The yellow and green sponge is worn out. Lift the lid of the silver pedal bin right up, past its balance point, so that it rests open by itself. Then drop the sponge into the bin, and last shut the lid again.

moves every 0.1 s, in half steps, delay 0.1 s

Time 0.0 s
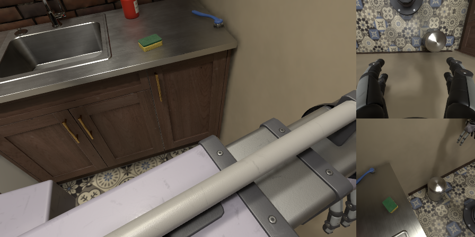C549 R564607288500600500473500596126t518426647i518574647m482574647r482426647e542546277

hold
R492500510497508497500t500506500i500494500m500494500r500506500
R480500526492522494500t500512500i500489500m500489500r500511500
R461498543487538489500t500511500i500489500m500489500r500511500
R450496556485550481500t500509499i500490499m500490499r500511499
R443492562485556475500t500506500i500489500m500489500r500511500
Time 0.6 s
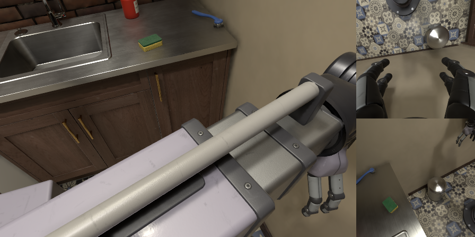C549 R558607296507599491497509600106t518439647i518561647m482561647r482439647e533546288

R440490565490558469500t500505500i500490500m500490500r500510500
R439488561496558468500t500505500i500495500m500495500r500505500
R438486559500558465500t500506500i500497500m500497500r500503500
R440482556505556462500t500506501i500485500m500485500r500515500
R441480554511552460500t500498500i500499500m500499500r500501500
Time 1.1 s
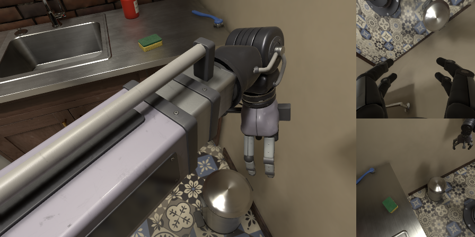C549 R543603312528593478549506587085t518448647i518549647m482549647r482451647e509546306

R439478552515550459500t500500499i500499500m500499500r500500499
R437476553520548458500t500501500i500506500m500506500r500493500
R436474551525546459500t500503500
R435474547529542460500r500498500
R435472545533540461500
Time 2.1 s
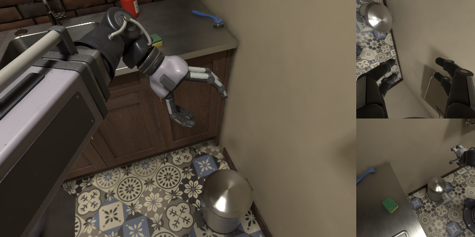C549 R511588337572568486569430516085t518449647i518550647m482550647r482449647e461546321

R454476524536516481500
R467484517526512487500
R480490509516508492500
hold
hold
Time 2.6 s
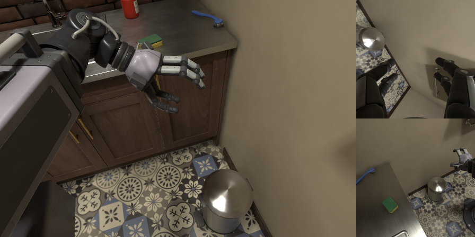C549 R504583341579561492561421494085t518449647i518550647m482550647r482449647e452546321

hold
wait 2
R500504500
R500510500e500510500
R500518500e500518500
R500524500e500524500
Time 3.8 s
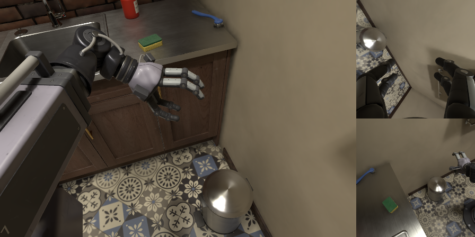C549 R504594341579561492561421494085t518449647i518550647m482550647r482449647e452557321

R500560500e503548497
R500556500e503546497
R500556500e502546500
R500554500e501546498
R500554500e500546498
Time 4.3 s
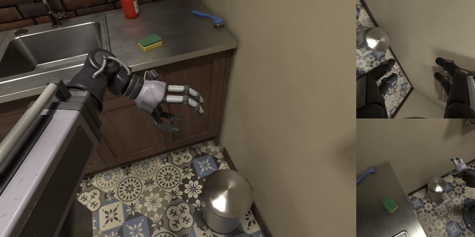C549 R504607341577563492562422494085t518449647i518550647m482550647r482449647e452570321

R500552500e500546498
R500554500e500546498
R500556500e501546498
R500554500e501546498
R500550500e500546498
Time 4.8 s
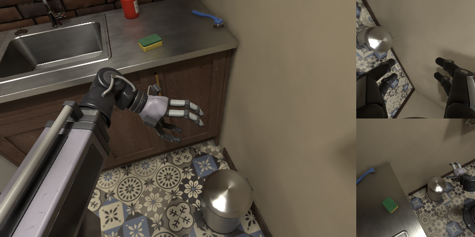C549 R504620341577563492563422494085t518449647i518550647m482550647r482449647e452583321

R500552500e500546498
R500552500e500546498
R500554500e501546498
R500554500e501546498
R500552500e500546498
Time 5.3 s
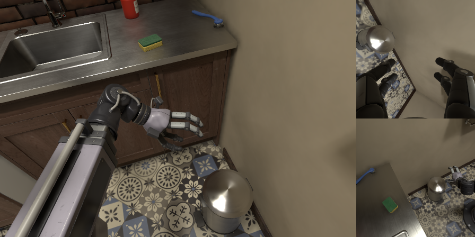C549 R504632341578563492562422494085t518449647i518550647m482550647r482449647e452595321

R500552500e500546498
R500554500e500546498
R500554500e500546498
R500554500e500546498
R500554500e500546498
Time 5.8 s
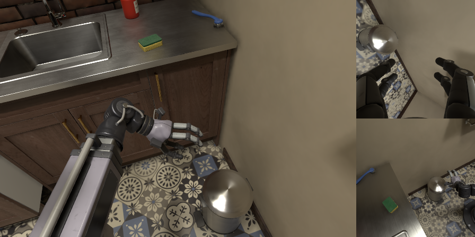C549 R504645341578563492562422494085t518449647i518550647m482550647r482449647e452608321

R500552500e500546498
R500556500e501546498
R500552500e500546498
R500552500e500546498
R498554500e500546498
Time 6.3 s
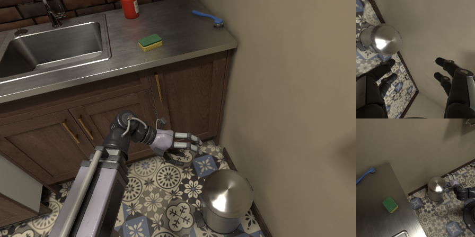C549 R504657341578563492562422494085t518449647i518550647m482550647r482449647e452620321

R500554500e500546498
R500554500e501546498
R500554500e501546498
R500552500e500546498
R500552500e500546498
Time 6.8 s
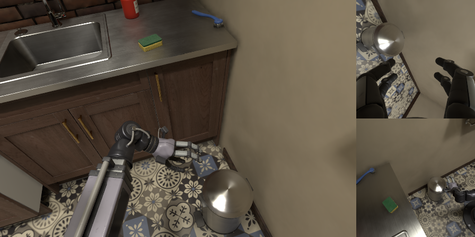C549 R504670341578563492562422494085t518449647i518550647m482550647r482449647e452633321

R500550500e500546498
R500544500e498546499
R500538500e496544499
R500530500e498534499
R500522500e500522498
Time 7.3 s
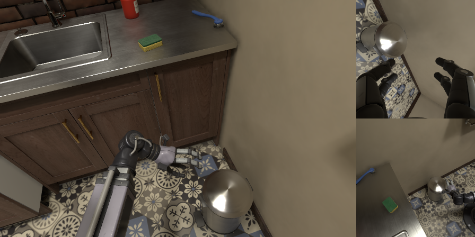C549 R504681341579561492561421494085t518449647i518550647m482550647r482449647e452644321

R500514500e500514498
R500508500
hold
hold
hold
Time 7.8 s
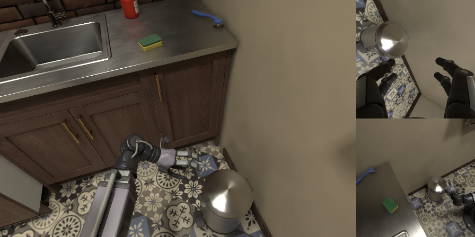C549 R504683341579561492561421494085t518449647i518550647m482550647r482449647e452646321

R500502500
R500506500e500506498
R500514500e500514498
R500524500e500524498
R500532500e500532498
R500540500e500540498
R500548500e501542498
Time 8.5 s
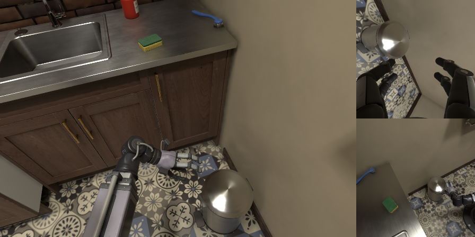C549 R504689341579561492561421494085t518449647i518550647m482550647r482449647e452652321

R500556500e504546499
R500560500e504546499
R500556500e502546500
R500556500e502546500
R500552500e500546498
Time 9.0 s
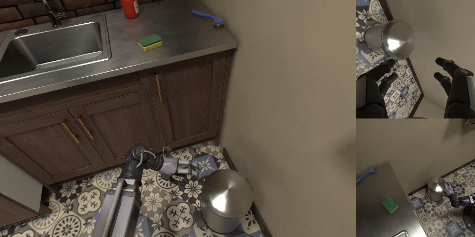C549 R504702341578563492562422494085t518449647i518550647m482550647r482449647e452665321

R500556500e502546500
R500554500e500546498
R500554500e500546498
R500552500e500546498
R500554500e500546498
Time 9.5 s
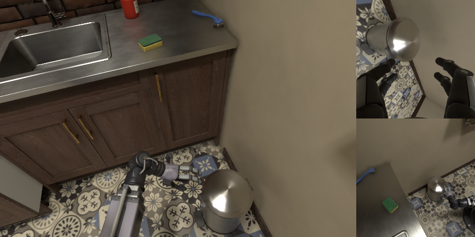C549 R504715341578563492562422494085t518449647i518550647m482550647r482449647e452677321

R500554500e500546498
R500554500e500546498
R500554500e500546498
R500552500e500546498
R500552500e500546498
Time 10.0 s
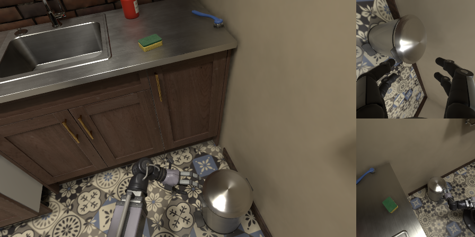C549 R504727341578563492562422494085t518449647i518550647m482550647r482449647e452690321

R500556500e500546498
R500552500e500546498
R500552500e500546498
R498552500e500546498
R500552500e500546498
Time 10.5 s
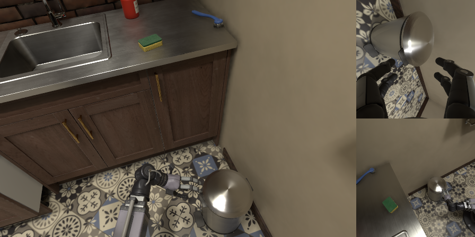C549 R504739341578563492562422494085t518449647i518550647m482550647r482449647e452702321

R500554500e501546498
R500554500e501546498
R500552500e500546498
R500546500e498546499
R500536500e496542499
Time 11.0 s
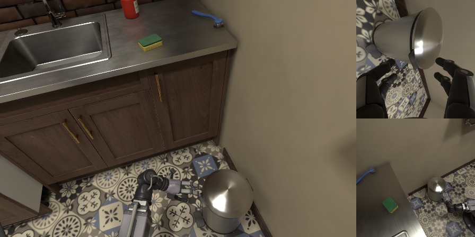C549 R504752341578562492562422494085t518449647i518550647m482550647r482449647e452715321

R500526500e498528499
R500514500e500514498
hold
hold
R503502497
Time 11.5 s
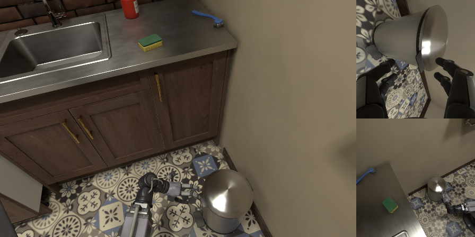C549 R504756341579561492561421494085t518449647i518550647m482550647r482449647e452719321

R526508487501504504500
R551514475500510508500
R571510470500510508500
R574504473501506504500
R555492482499502496500
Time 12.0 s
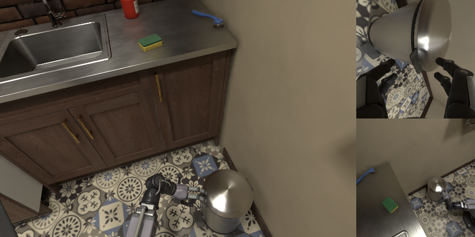C549 R515759336575565488564424490085t518449647i518550647m482550647r482449647e464719318

R531484492500500490500
R511478501499500486500
R501476504498500484500
R495472503498500482500
R492466502497500480500
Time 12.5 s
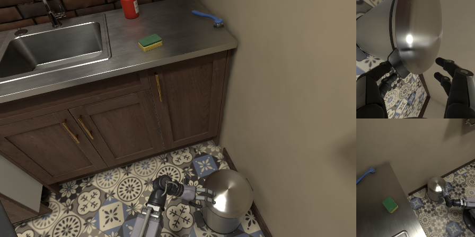C549 R521754334581557487556418491085t518449647i518550647m482550647r482449647e463719318

R492460502496502476500
R495452503496500474500
R497442505496498468500
R501434506495498464500
R506422509494496460500
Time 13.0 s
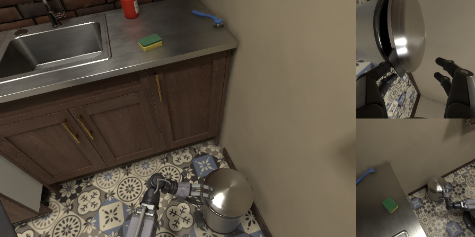C549 R520741335592536486536407495086t518448647i518550647m482550647r482449647e457719320

R513412511495494456500
R524404515496492451500
R535398518496490450500t500502500
R552400520496486451500t500502500
R569404520499484453500
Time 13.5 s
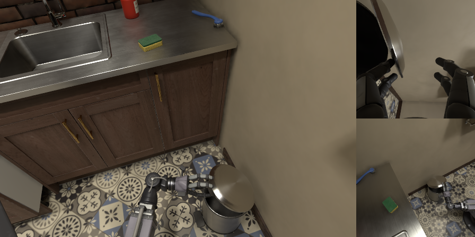C549 R524720338600501490501400500085t518449647i518550647m482550647r482449647e458719320

R582416525500488457500
R594428530499494463500
R601444532499498471500
R603456532500500477500
R596470530500500484500t501500500
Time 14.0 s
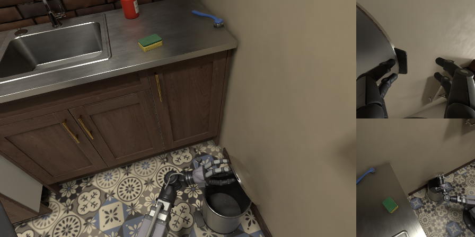C549 R546699345595468499468405501084t518450647i518550647m482550647r482449647e478719323

R589482525500500490500
R571490519
R555496515
R543498514
R535500510500500500500t499499500
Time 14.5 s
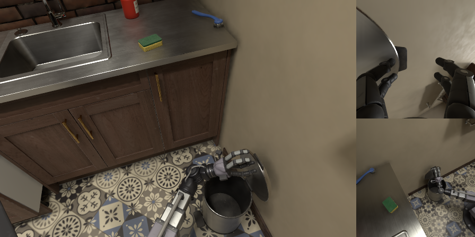C549 R568694351592460498460408501084t519450647i518550647m482550647r482449647e500719331

R529500507
R518500506
R485504498500500502500
R450512488500500506500
R425532471502498516500
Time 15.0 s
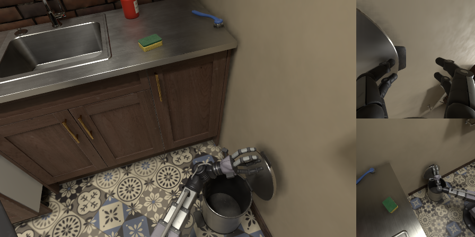C549 R570695352592461498461408501085t518449647i518550647m482550647r482449647e499719331

R418552463507494527500
R431576462512488538500
R445594470514484548500
R452606483516482554500
R458610496518482555500
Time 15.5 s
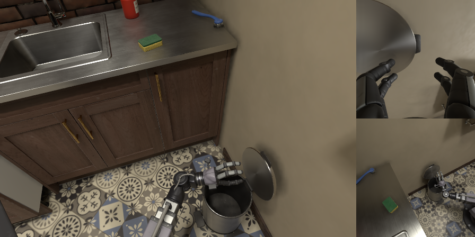C549 R552713344599491505491401490085t518449647i518550647m482550647r482449647e479719317

R467614508519484559500
R475618516519488561500
R489614515520492563500
R498606507519494561500
R505590497520496555500
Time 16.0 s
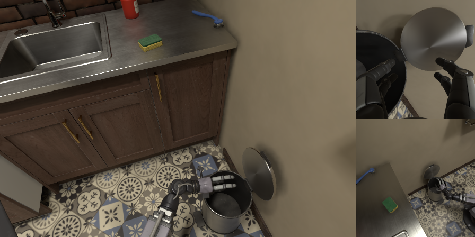C549 R546743347590539519543413474085t518449647i518550647m482550647r482449647e481719312

R508574490518500549500
R507552488516502537500
R506536490511502526500
hold
R502506500501500504500
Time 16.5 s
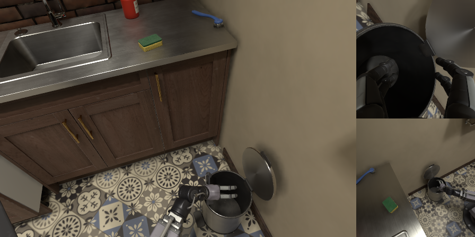C549 R547758345573563526568436464085t518449647i518550647m482550647r482449647e489719307

hold
hold
hold
R500496500
R500492500
R500484500e500484500
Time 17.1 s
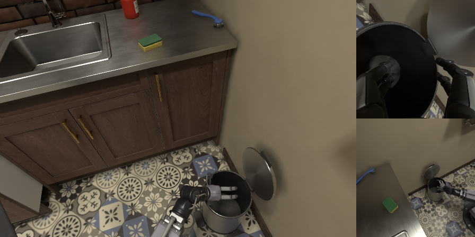C549 R547757345572564526569437464085t518449647i518550647m482550647r482449647e489718307

R500476500e500476500
R500468500e500468500
R500462500e500462500
R500456500e500458498
R500450500e498456499
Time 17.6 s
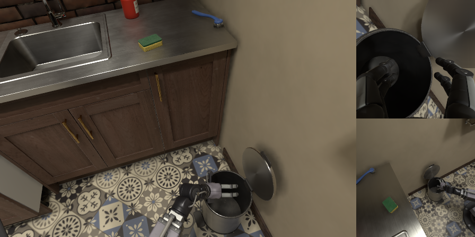C549 R547749345572564526569437464085t518449647i518550647m482550647r482449647e489710307

R500444500e495454497
R500442500e495454497
R500442500e495454497
R500448500e498454499
R500448500e500454498
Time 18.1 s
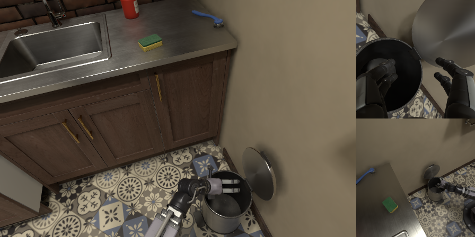C549 R547736345574562527568436464085t518449647i518550647m482550647r482449647e488697307

R500446500e498454499
R500446500e498454499
R500448500e500454498
R500448500e500454500
R500446500e500454498
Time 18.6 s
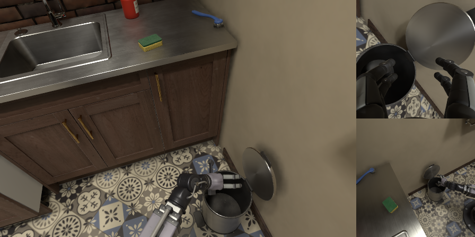C549 R547723345574562527568436464085t518449647i518550647m482550647r482449647e488685307

R500446500e500454498
R500448500e500454498
R500446500e498454499
R500448500e500454500
R500448500e500454500
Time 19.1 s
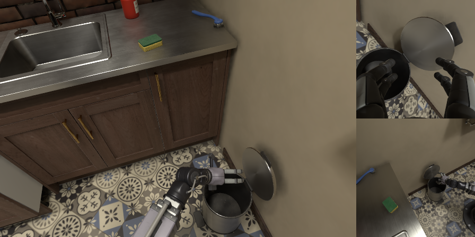C549 R547711345574562527567436464085t518449647i518550647m482550647r482449647e488672307

R500448500e500454500
R500446500e498454499
R500446500e498454499
R500446500e498454499
R500446500e500454498
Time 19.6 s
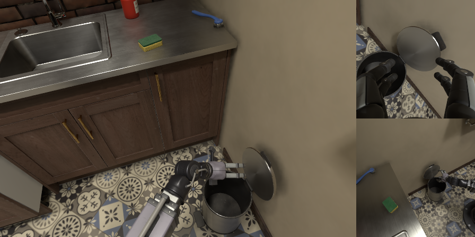C549 R547698345574562527567436463085t518449647i518550647m482550647r482449647e488660307

R500446500e500454498
R500448500e500454500
R500448500e500454500
R500446500e500452500
R500448500e500454500
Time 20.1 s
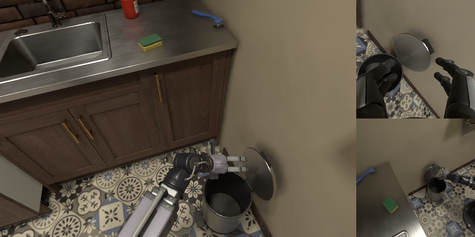C549 R547686345574562527567436464085t518449647i518550647m482550647r482449647e488647307

R500448500e500454500
R500450500e500454500
R500448500e500454500
R500448500e500454498
R500446500e500454498
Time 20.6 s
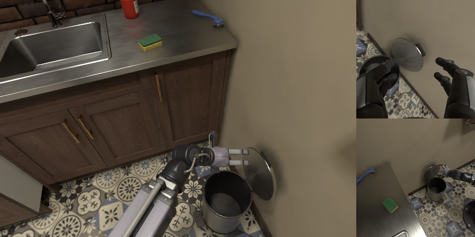C549 R547673345573562527568436464085t518449647i518550647m482550647r482449647e488635307

R500446500e500454498
R500448500e500454500
R500452500e502454501
R500460500e505454503
R500468500e502464501
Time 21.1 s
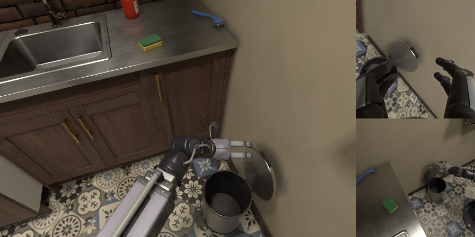C549 R547662345573563527568436464085t518449647i518550647m482550647r482449647e489625307

R500478500e502476501
R500488500e500488500
R500494500e500494500
hold
hold
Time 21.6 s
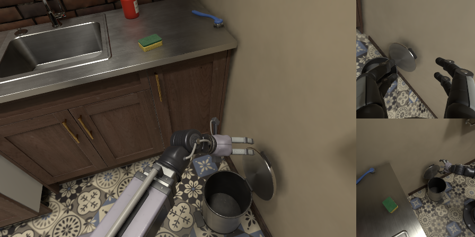C549 R547658345572564526569437464085t518449647i518550647m482550647r482449647e489619307

hold
R500496500
R500488500e500488500
R500474500e500474500
R500462500e500462500
R500452500e498456500
R500444500e498454499
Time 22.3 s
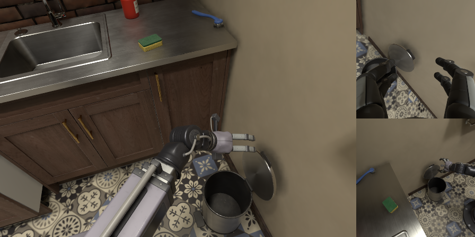C549 R547651345573564526568437464085t518449647i518550647m482550647r482449647e489612307

R500440500e495452497
R500442500e498454499
R500446502e500454500
R500446500e500454500
R500448500e500454500
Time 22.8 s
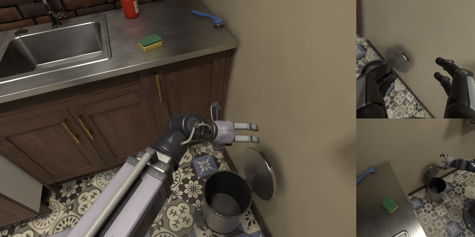C549 R547638345574562527567436464085t518449647i518550647m482550647r482449647e488599307

R500448500e500454500
R500448500e500454500
R500446500e498454499
R500446500e500454498
R500446500e500454500
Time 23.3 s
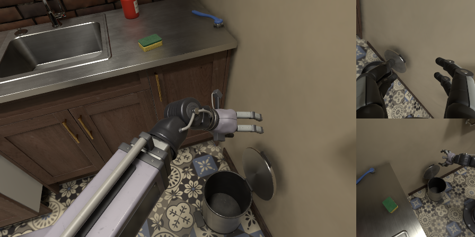C549 R547625345574562527567436463085t518449647i518550647m482550647r482449647e488587307

R500448500e500454500
R500446500e500454500
R500450500e500454500
R500458500e504454501
R500472500e504464501
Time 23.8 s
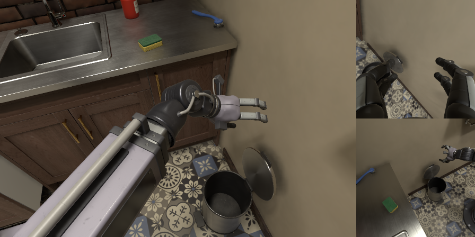C549 R547613345573563527568436464085t518449647i518550647m482550647r482449647e489574307

R500486500e502484501
hold
hold
R500494531506504499500t500499500i500502500m500502500r500499500
R498488565511506495500t500496500i500504500m500504500r500496500
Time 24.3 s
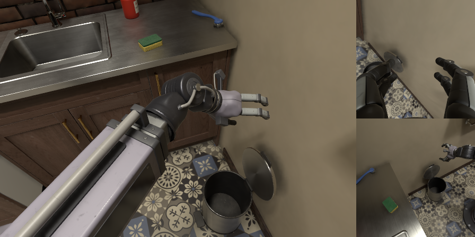C549 R547611347573563527568437462085t518449647i518551647m482551647r482449647e489572309

R490482601517510494500
R484478617521512495500t500498500
R474478626524514496500r500499500
R468480626524512496500
R457480626524510498500
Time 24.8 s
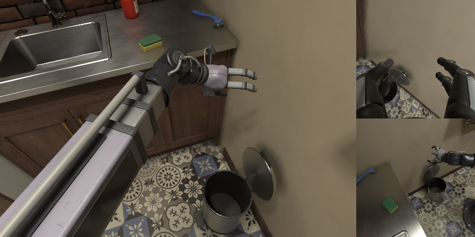C549 R542606377579554529560443445092t518446647i518554647m482554647r482446647e484572335

R452484621525508500500
R443486619525508502500
R437488619523508502500
R431492612522506505500
R425496612523504509500
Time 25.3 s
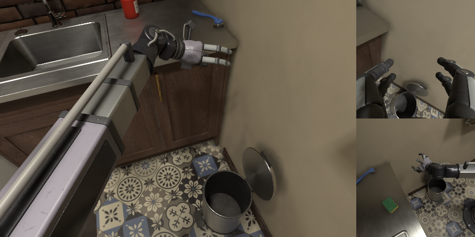C549 R527602408580549534556457429092t518446647i518554647m482554647r482446647e472572363

R422498602521504509500
R416500601521506511500
R411500598521506511500
R408500595519506510500
R403500592519506510500
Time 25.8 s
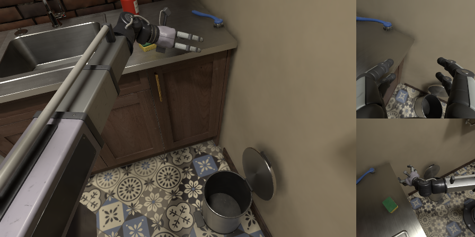C549 R506602434578549539555476420092t518446647i518554647m482554647r482446647e455572385

R401500591519506510500
R398500585519506510500
R397500582517506510500
R404500569515506509500
R414500559515504509500
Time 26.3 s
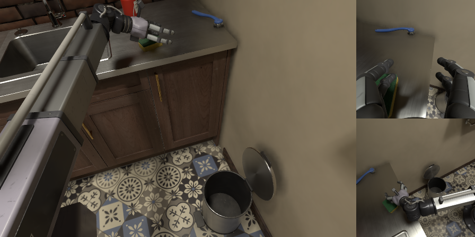C549 R480602456577548542551493414092t518446647i518554647m482554647r482446647e433572405

R435500543510502508500
R457500527507502504500
R479500514
R493500504
hold
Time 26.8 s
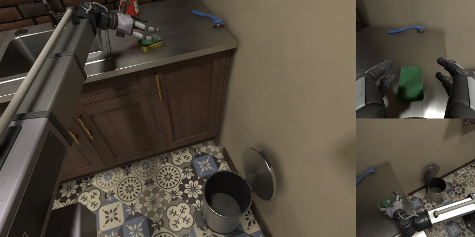C549 R470602463576548543550500413092t518446647i518554647m482554647r482446647e425572411

hold
R490514509496498507500
R482528517491498515500
R476538520488496519500
R480540517486496520500
R493536512488498519500
